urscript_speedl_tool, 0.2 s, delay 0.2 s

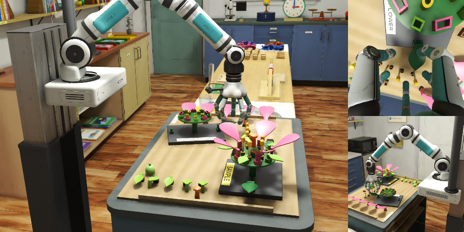R 217 544 1522, -1 100 -2, 73 2 68, 83, tips 0 -49 146, 49 -16 147, 29 40 146, -29 40 147, -48 -15 147. Base. Camera 634, -1 33 94, 100 3 0

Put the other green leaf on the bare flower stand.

speedl(in_tool([-0.268, 0.062, -0.006, 0.06, -0.01, 1.78]), a=5)
rq_move(155)
set_thumb([0.000, 0.017, 0.000])
set_index([-0.013, 0.005, 0.005])
set_middle([-0.007, -0.007, 0.000])
set_ring([0.007, -0.007, 0.000])
set_little([0.017, 0.007, 0.000])
set_base([0.000, 0.000, 0.00])
